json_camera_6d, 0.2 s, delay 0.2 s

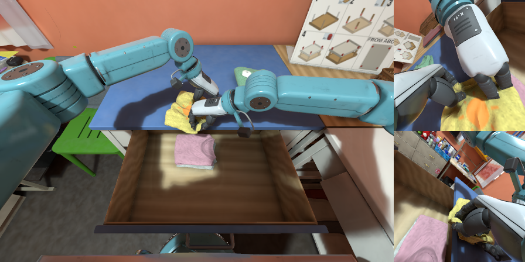R 7 -14 477, -16 51 84, -93 -37 5, 0, tips 17 41 124, 23 56 125, 5 54 124. L 20 -86 520, -17 58 79, -98 0 -21, 0, tips 15 -43 122, 16 -58 125, 4 -56 123. Base. Head 0 55. Camera 1181, 0 -57 -82
{"right": {"position": [0.007, -0.014, 0.477], "rotation": [-0.338, 0.773, -0.537, -0.927, -0.371, 0.049], "gripper": 0.000, "thumb": [0.017, 0.041, 0.124], "index": [0.023, 0.056, 0.125], "middle": [0.005, 0.054, 0.124]}, "left": {"position": [0.020, -0.086, 0.520], "rotation": [0.121, 0.812, -0.572, -0.977, -0.003, -0.212], "gripper": 0.000, "thumb": [0.015, -0.043, 0.122], "index": [0.016, -0.058, 0.125], "middle": [0.004, -0.056, 0.123]}, "base": [0.000, 0.000, 0.000], "head": [-0.001, 0.959]}

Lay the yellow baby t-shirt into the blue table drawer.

{"right": {"position": [0.007, -0.018, 0.475], "rotation": [-0.334, 0.771, -0.542, -0.927, -0.373, 0.040], "gripper": 0.000, "thumb": [0.020, 0.072, 0.107], "index": [0.019, 0.034, 0.114], "middle": [0.005, 0.045, 0.120]}, "left": {"position": [0.019, -0.090, 0.519], "rotation": [0.121, 0.811, -0.572, -0.976, -0.009, -0.218], "gripper": 0.000, "thumb": [0.020, -0.069, 0.108], "index": [0.020, -0.037, 0.116], "middle": [0.005, -0.049, 0.120]}, "base": [0.000, 0.000, 0.000], "head": [-0.002, 0.958]}
